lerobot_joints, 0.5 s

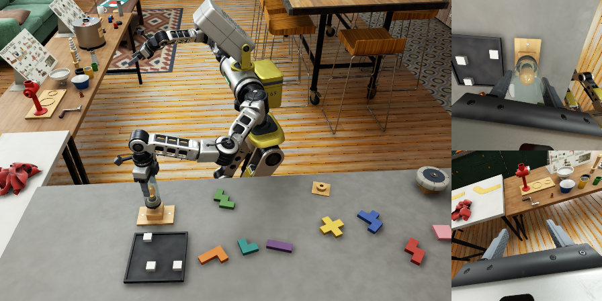R joints 53 88 -40 113 -126 61 49, 506 -471 259, 80 -25 -55, -30 -95 0, 79. L joints 82 53 -63 67 -103 107 -12, 520 412 165, 0 0 -100, -40 -91 0, 59. Torso joints 409. Base. Camera 469 1385 1088, -18 -75 -64, -96 26 -3
{"right_j1.pos": 53.2, "right_j2.pos": 88.5, "right_j3.pos": -40.5, "right_j4.pos": 113.4, "right_j5.pos": -126.2, "right_j6.pos": 60.5, "right_j7.pos": 49.4, "right_grip.pos": 72, "left_j1.pos": 81.9, "left_j2.pos": 52.5, "left_j3.pos": -62.8, "left_j4.pos": 67.0, "left_j5.pos": -103.2, "left_j6.pos": 106.8, "left_j7.pos": -12.5, "left_grip.pos": 53, "t1.pos": 408.7, "forward.pos": 0.0, "left.pos": 0.0, "turn_left.pos": 0.0}

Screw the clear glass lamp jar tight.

{"right_j1.pos": 53.1, "right_j2.pos": 88.6, "right_j3.pos": -40.5, "right_j4.pos": 113.5, "right_j5.pos": -126.1, "right_j6.pos": 60.4, "right_j7.pos": 49.5, "right_grip.pos": 72, "left_j1.pos": 83.3, "left_j2.pos": 53.1, "left_j3.pos": -65.4, "left_j4.pos": 67.4, "left_j5.pos": -101.5, "left_j6.pos": 105.8, "left_j7.pos": -69.9, "left_grip.pos": 48, "t1.pos": 408.7, "forward.pos": 0.0, "left.pos": 0.0, "turn_left.pos": 0.0}
